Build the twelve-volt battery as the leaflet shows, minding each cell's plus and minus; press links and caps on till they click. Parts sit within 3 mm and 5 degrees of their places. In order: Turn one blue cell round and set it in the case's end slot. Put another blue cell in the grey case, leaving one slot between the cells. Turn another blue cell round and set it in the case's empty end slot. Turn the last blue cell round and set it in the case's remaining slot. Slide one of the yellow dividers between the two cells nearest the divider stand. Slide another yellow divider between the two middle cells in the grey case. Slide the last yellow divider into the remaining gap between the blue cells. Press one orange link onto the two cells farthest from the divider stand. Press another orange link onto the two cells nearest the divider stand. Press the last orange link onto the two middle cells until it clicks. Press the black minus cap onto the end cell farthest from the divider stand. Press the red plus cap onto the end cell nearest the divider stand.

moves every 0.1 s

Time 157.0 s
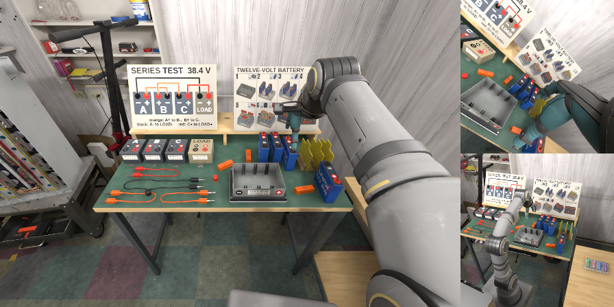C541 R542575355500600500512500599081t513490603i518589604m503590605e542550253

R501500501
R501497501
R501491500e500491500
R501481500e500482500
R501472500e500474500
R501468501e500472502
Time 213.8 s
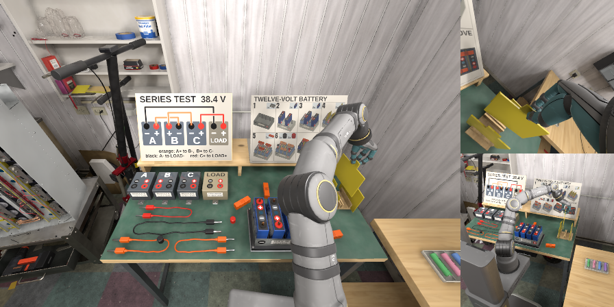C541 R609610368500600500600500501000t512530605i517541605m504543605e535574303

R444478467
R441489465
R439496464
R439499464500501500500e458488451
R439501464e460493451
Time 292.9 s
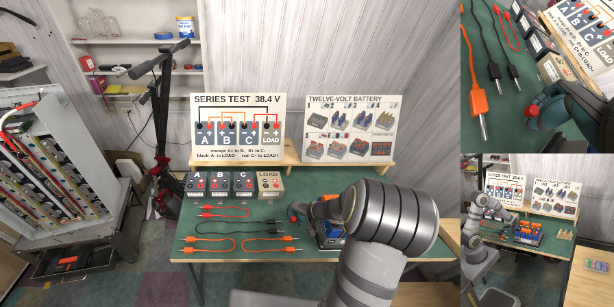C541 R562669347500600500450500587024t513520605i517556605m504556605e554559285

Rt500506500i500495500m500495500
Rt500506500i500495500m500495500
Rt500506500i500494500m500495500
Rt500504498i500497499m500499499
Rt500509497i500495498m500499499
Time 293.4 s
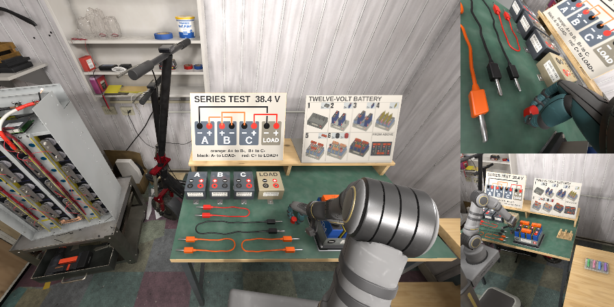C541 R562669347500600500450500587016t513523605i517552606m504552605e554559285

R501500500t501513496i500493497m500498498
Rt501512497
R501496500i500492497m500496498
R501489500
R501477500m500497499
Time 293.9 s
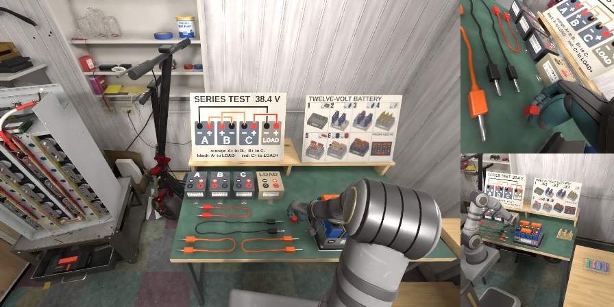C541 R563667347500600500450500587015t513525604i518552605m504551605e554559284

R503464499499499500500
R507452499499497500500
R512443497500494500500
R520441495500492500500
R528442491500489500500
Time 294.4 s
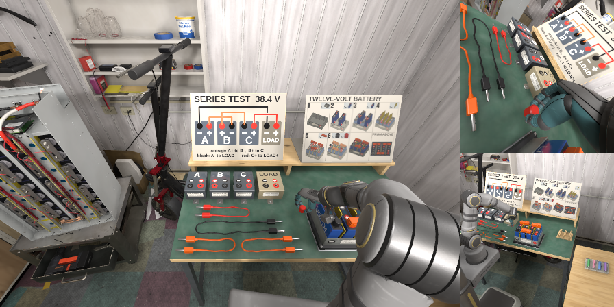C541 R567646346500600501444500583015t513525605i518552605m504551605e550554273

R538448489499488500500
R547456486499486500500
R554467484499485500500
R559479482500485500500
R563488481500485500500t502511497i499492498
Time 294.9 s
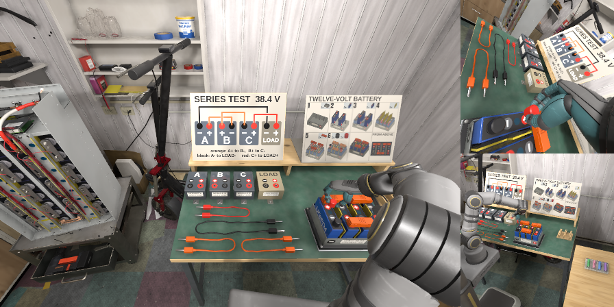C541 R587630339500600500429500570015t513525604i518552605m504551605e554554273

R564495480500485500500
R565498480500485500500e535523530
R564500481500486500500
R562502481500488500500
R558506482500490500500
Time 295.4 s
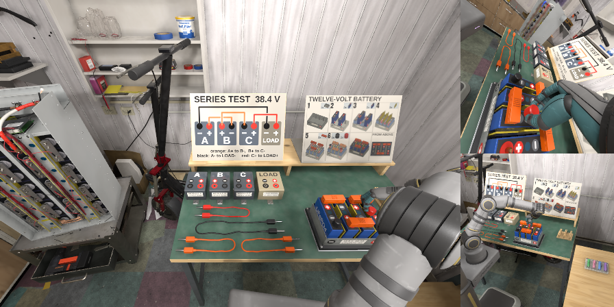C541 R614630331500600500416500554015t513525604i518552605m504551605e569564284

R546511485500493500500
R531515491
R516514496
R506509499
hold
